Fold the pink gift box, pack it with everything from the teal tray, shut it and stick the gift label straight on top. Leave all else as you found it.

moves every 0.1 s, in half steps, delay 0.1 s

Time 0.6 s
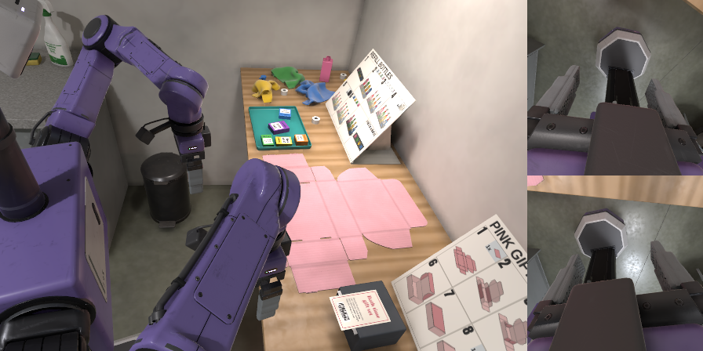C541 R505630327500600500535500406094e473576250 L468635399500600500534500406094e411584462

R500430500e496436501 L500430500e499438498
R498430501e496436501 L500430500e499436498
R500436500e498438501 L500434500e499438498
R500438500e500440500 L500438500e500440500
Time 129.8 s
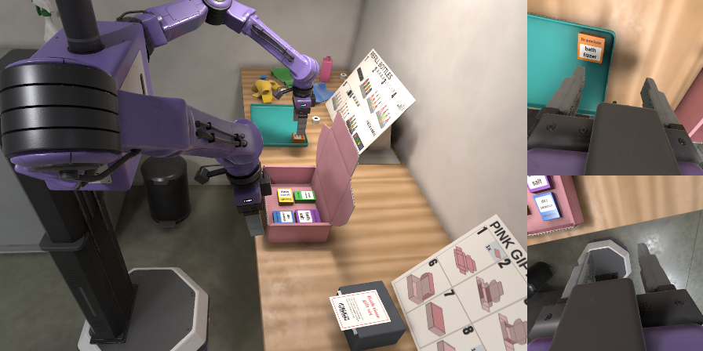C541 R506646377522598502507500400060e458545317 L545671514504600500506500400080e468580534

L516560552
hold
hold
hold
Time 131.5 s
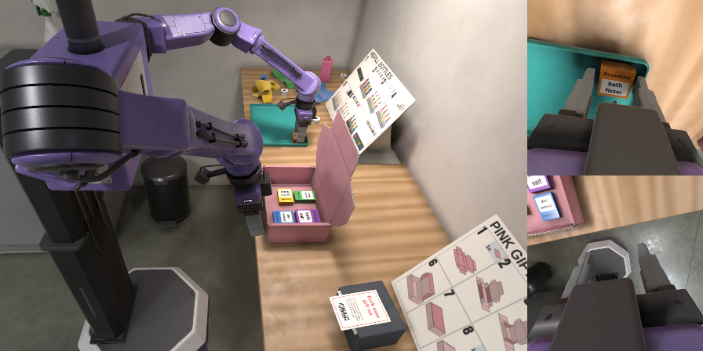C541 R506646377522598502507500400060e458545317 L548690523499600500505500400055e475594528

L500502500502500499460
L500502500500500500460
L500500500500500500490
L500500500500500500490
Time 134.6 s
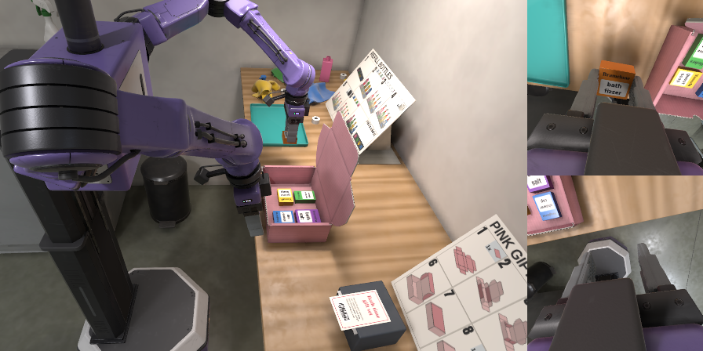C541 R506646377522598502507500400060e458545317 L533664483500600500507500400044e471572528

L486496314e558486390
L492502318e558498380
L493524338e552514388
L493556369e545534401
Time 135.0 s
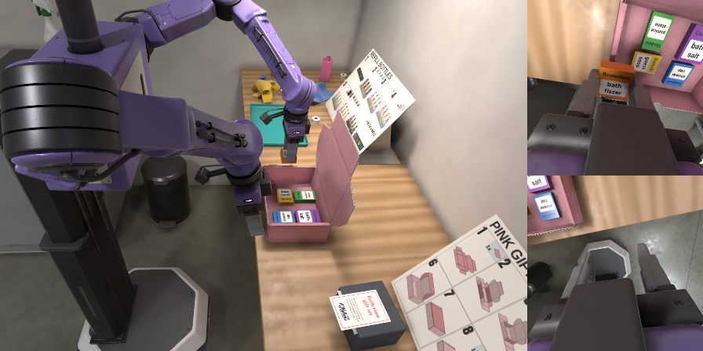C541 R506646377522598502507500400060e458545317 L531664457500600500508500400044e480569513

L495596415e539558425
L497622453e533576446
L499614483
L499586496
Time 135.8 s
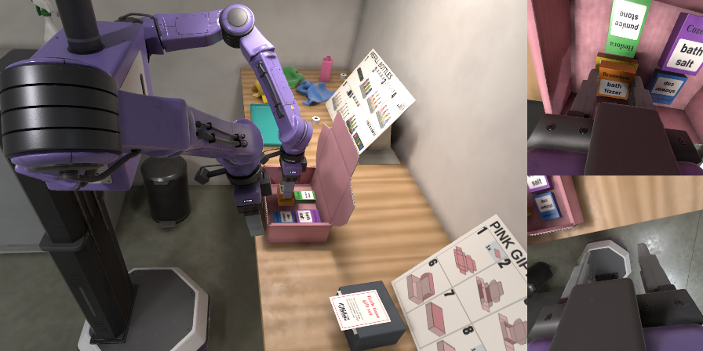C541 R506646377522598502507500400060e458545317 L530685443500600500508500400044e488582497

hold
L500502500
hold
hold
hold
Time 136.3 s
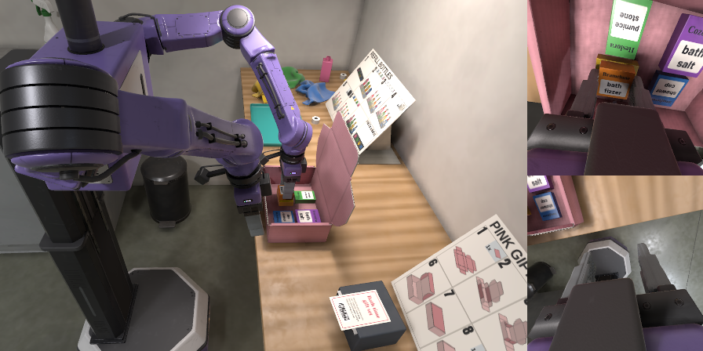C541 R506646377522598502507500400060e458545317 L530686443500600500508500400044e488583497

hold
hold
L498500501
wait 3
L500502500500500500514
L500502500500500500512
hold
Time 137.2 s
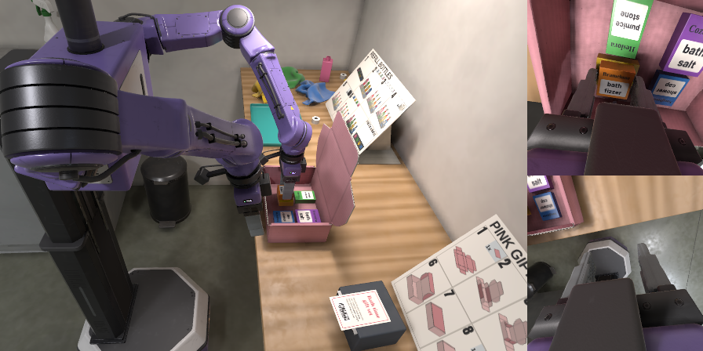C541 R506646377522598502507500400060e458545317 L530686443500600500508500400058e488583497

L500500500
L494474500502500493500
L486428499502500480500e482426518
L481384511502508469500e463386540
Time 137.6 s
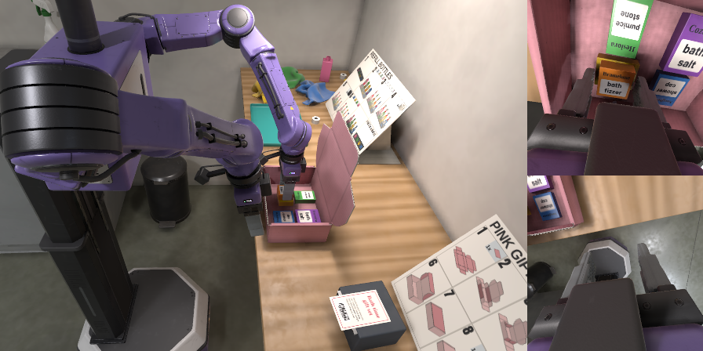C541 R506646377522598502507500400060e458545317 L530685443501600500508500400056e488582497

L480358535500522463500e445378571
L489358567498542467500e429400608
L502366601496564477500e415440644
L517378622497580487500e408480657
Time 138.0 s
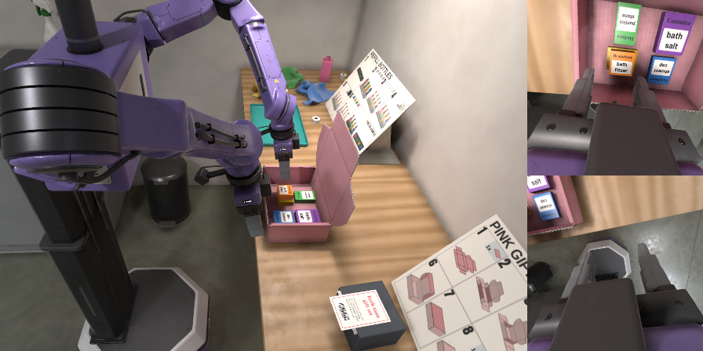C541 R506646376522598502507501400060e458545317 L528666448519598499496499400056e482566505

L529386630498590491500e407510653
L537400618496594495500e420534628
L542414593493594498500
L547428570492596499500
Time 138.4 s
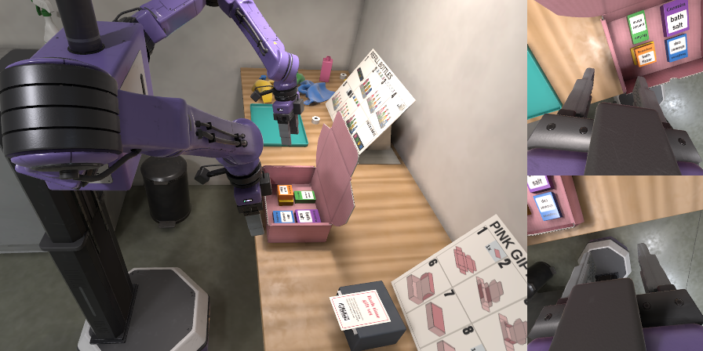C541 R506646377522598502507500400060e458545317 L532649466520597488454499411056e468564527

L555436553490594501500
L559444542488594502500
L561448535487594503500
L573462521490594501488e552540459
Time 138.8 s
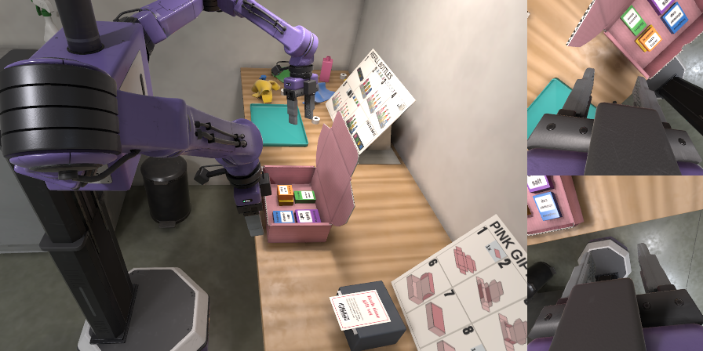C541 R506646377522598502507500400060e458545317 L540639474510596475418494443056e465570534

L597480506492592494500
L597496494495576488500
L573504490497552490500
hold
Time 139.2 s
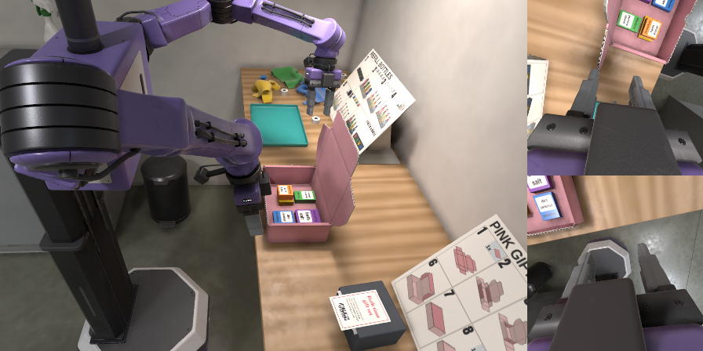C541 R506646377522598502507500400060e458545317 L553636475499595469401494485044e474576526

hold
hold
hold
hold
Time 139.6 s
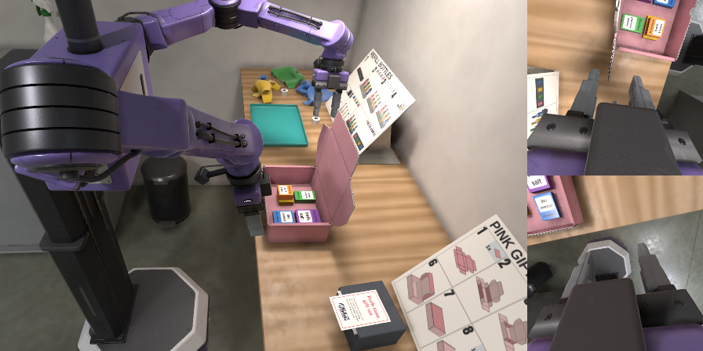C541 R506646377522598502507500400060e458545317 L556636475499595469400496493044e478578522

hold
hold
hold
hold
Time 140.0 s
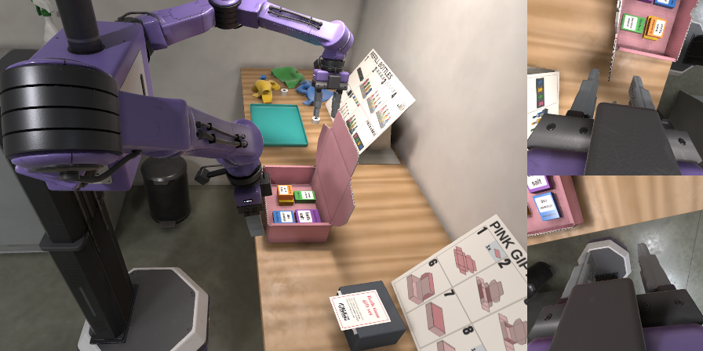C541 R506646377522598502507500400060e458545317 L556636475499595469400497492044e478578522

hold
R507498502502500496500
R525494508504498489500
R552484518510496478500
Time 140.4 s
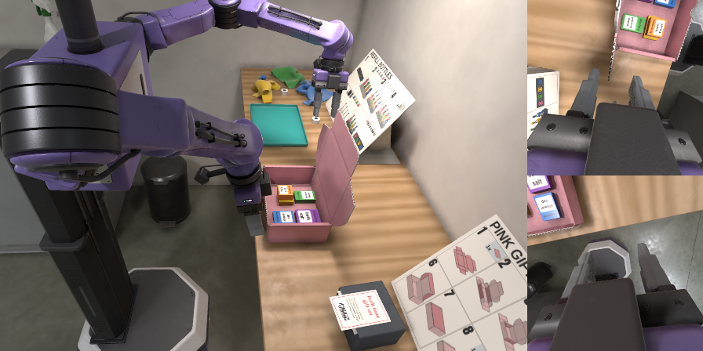C541 R507646377522597502507501400060e458545317 L556636475499595469400497492044e478578522

R584472531516492466500
R611456547524486454500e507502502
R631436564532480442500e508502503
R641416582539470435500e510502505
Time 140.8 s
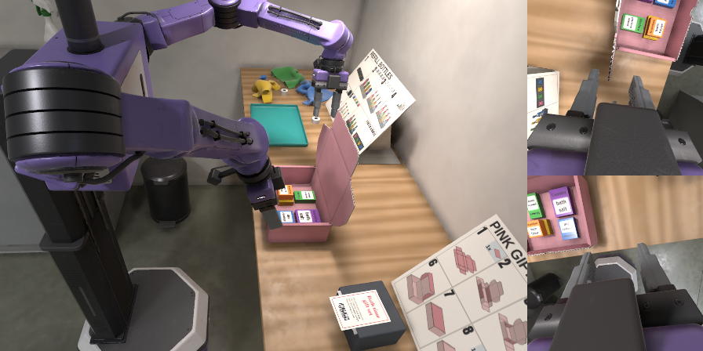C541 R516643380535593509510506401060e458546317 L556636475499595469400497492044e478578522

R634398599545460433500e511504504
R616386611546448434500e513506502
R584382617544436441500e514508501
R546392616538424452500e516512500
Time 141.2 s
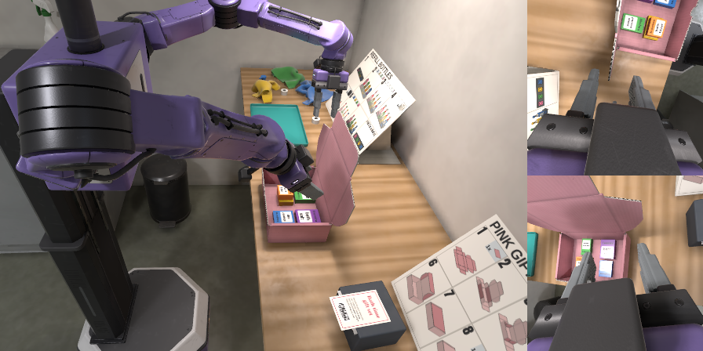C541 R539628395561570538535520408060e460545318 L556636475499595469400497492044e478578522

R507414604525414465500e516514500
R475448582509408479500e517518499
R452486549491408492500e517518499
R442522510471412503500e518516500
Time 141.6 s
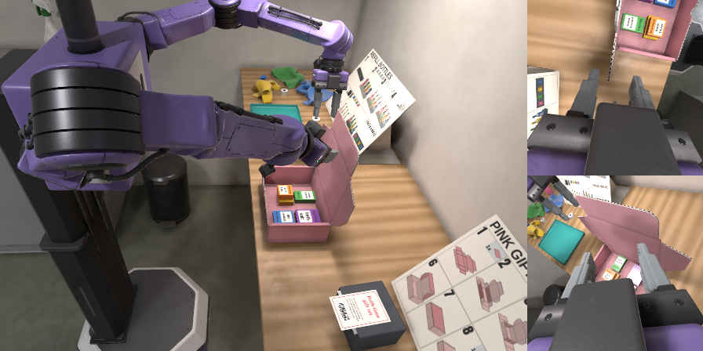C541 R542616410552552567568522430060e462546319 L556636475499595469400497492044e478578522

R443552467454422510500e518514500
R454570431439436515500e518512503
R470578400429450516500e515512503
R487576380425464514500e515510505
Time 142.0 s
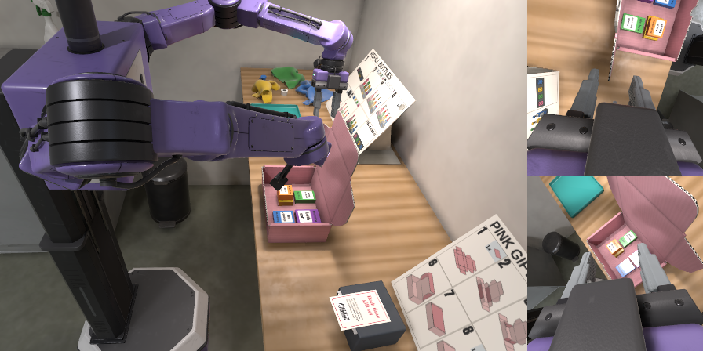C541 R533621408518568571592514464060e465549319 L556636475499595469400497492044e478578522

R500566371425476511500e512508505
R511552375430486507500e511504507
R516538389440492504500e508502506
R515524413453498501500e505500506
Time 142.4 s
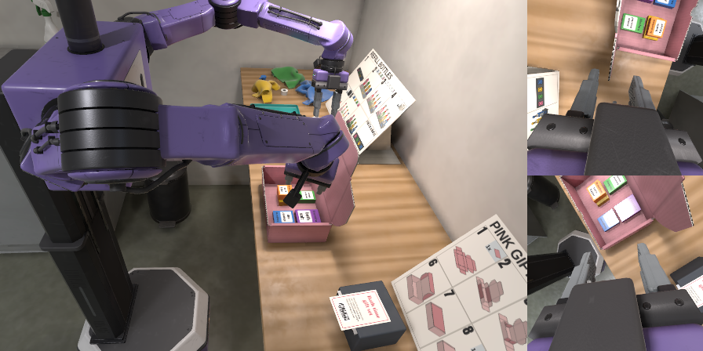C541 R533631390505590544596508473060e467550320 L556636475499595469400497492044e478578522

R510514441469500500500
hold
hold
hold
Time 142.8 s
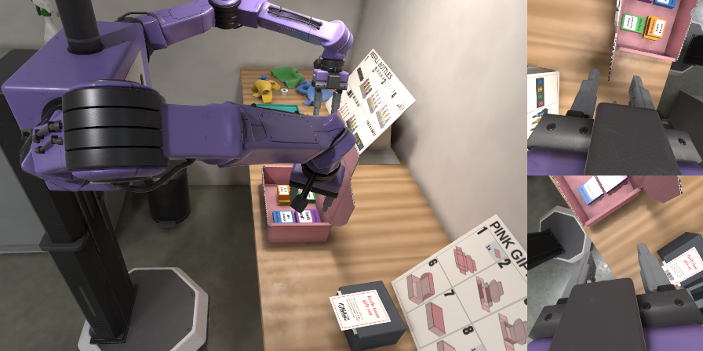C541 R534633381505595529596504472060e468550320 L556636475499595469400497492044e478578522

hold
hold
R537502516501486502496
R576506530502474506500
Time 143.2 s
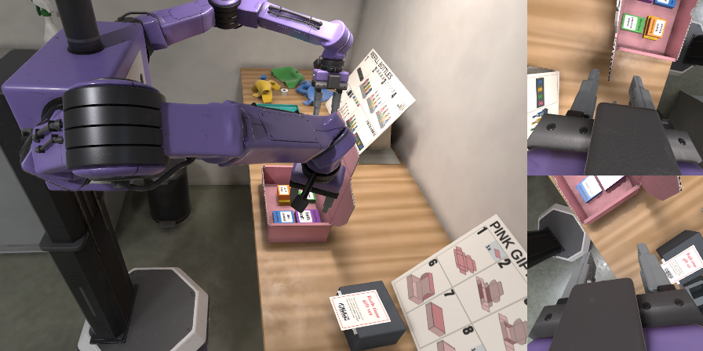C541 R534634381505596528596503472059e468550320 L556636475499595469400497492044e478578522

R611510544504462507496
R626514553505458509500
R630516557506456508496
R623516555506458508500 L502504499500500500496
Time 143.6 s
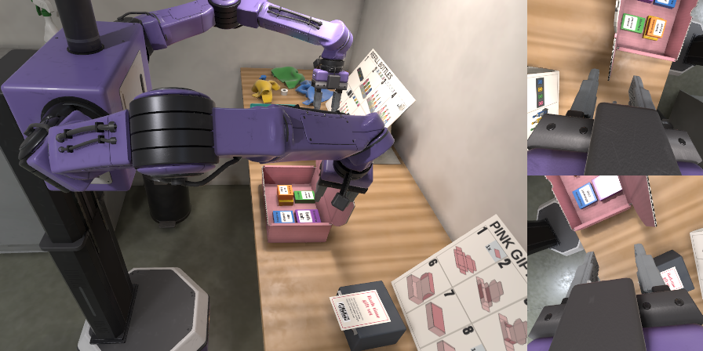C541 R550635386496596529599508490048e479556329 L556636475499595469400497492044e478578522

R588534551505468503496 L502524490500500506500
R548556544504480502500 L504550480499502508500
R517572535502490499496 L506570474500502513496
R502572527 L507572471499502511500
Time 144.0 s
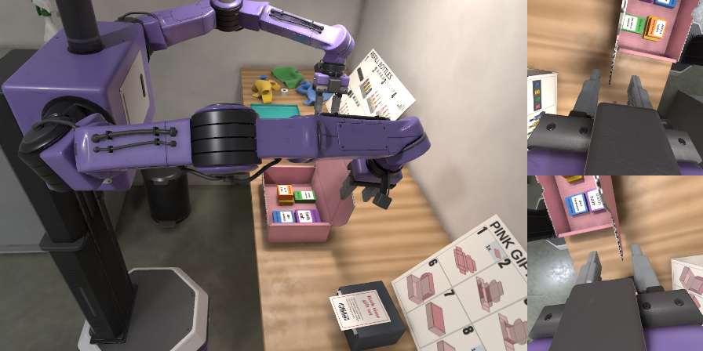C541 R562640394488595530599511506040e492570346 L556640474497595469400494493036e479580520

R499554517502500499496 L505554478499500508496
hold
R497514505500500500496 L500512494500500500496
L499504498500500500500
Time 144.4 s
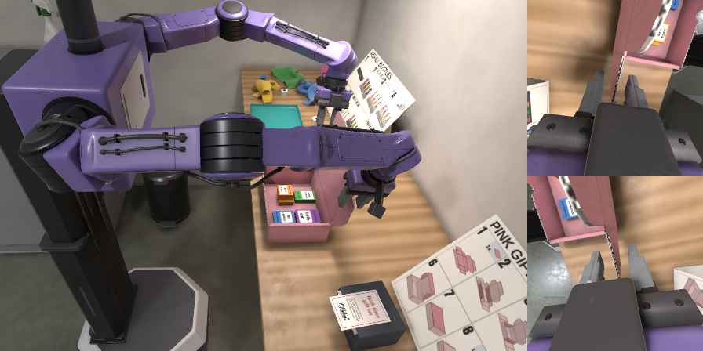C541 R563648396488595530599511507032e494574349 L557648470492595468401490493028e482584515

R498500501499500498496 L500502500500500500496
hold
R502500499500500500496 L500500500500500500496
hold
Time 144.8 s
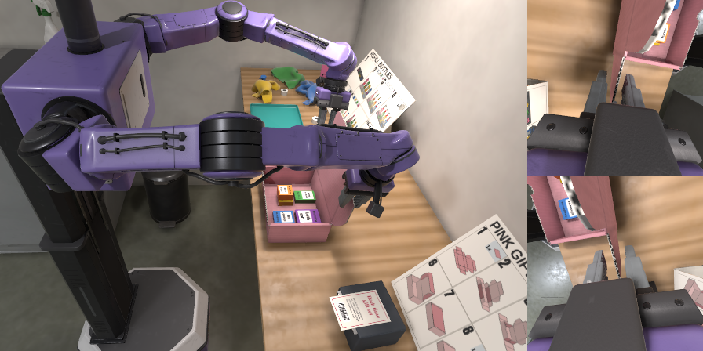C541 R562648397488595530599510507028e494574349 L557648470492595468401490493024e483585514

R500498500500500500496 L500498500500500500496
hold
R497500500500500500496 L500500500500500500496
R499500498
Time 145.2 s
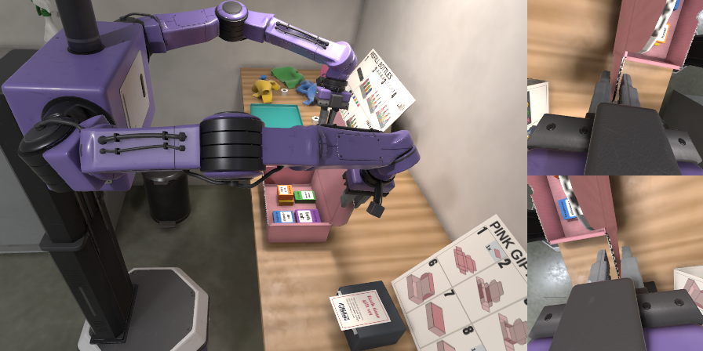C541 R562648397488595530599510507016e494574349 L557648470492595468401490493012e483584514

R499500498500500500496 L499500498500500500497
hold
R500500500500500500497 L500500500500500500497
hold
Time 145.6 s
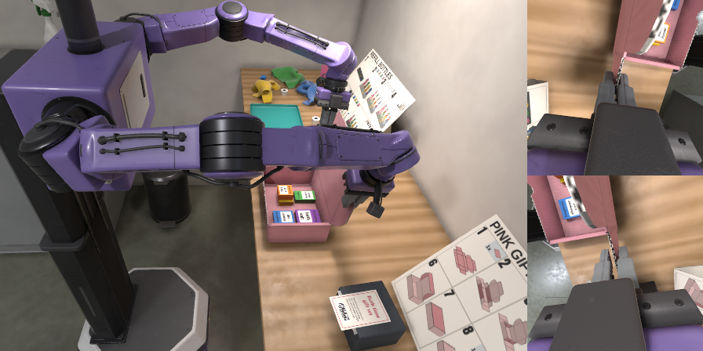C541 R562648396488595530599510507008e494574349 L557648470492595468401489493007e483585514

R500500500500500500497
hold
R498502501500500500497
hold
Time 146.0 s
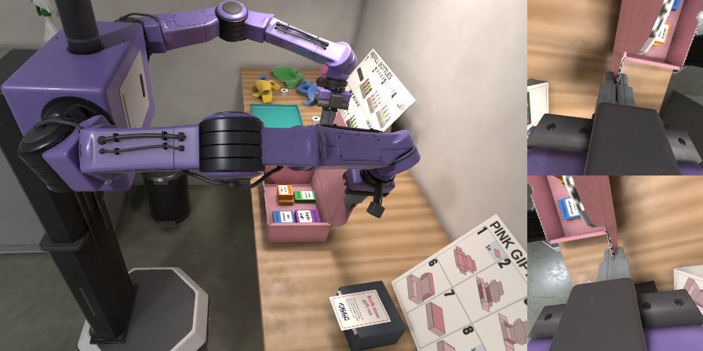C541 R562648396488595530599510507002e494574349 L557648470492595468401490493006e483585514

hold
R498502501500500500505
Re504518486
Re503532476
Re505548469
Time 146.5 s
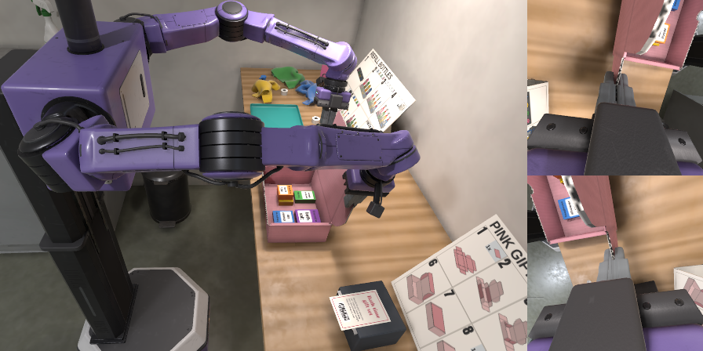C541 R562648396488595530599510507002e494574348 L557648470492595468401490493006e483585514

Re504550471
Re502554472
Re503558476
Re500558479
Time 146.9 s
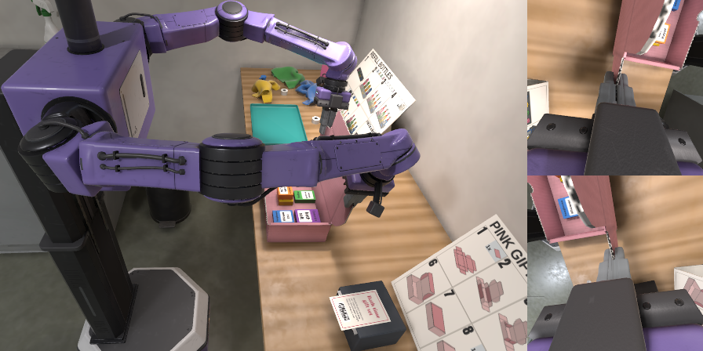C541 R562648396488595529599510507002e494581344 L557648470492595469401490493006e483585514

Re501562483
Re501562489 Le500500500
Re499562496
R498502501501510502500 L496500498500490500500
